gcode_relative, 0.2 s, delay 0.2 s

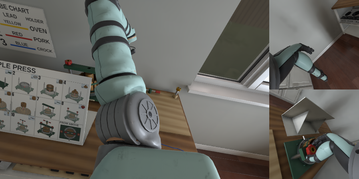R 227 -656 1008, 1 1 -100, 86 51 1, 34, tips 13 16 104, 18 62 105, 3 63 105. L 395 396 1073, 0 0 -100, -100 0 0, 81, tips 13 10 103, 18 -89 104, 3 -89 105. Base. Head -85 38. Camera 87 -87 1343, -3 -78 -62, -98 -9 17

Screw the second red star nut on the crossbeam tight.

T1 G91 G1 X0.2 Y-0.8 Z-0.3 A0.0 B0.1 C-13.2 S31.6
T1 M100 (thumb) 0.0 -2.4 0.1
T1 M100 (index) 0.0 0.1 0.0
T1 M100 (middle) 0.0 0.3 0.1
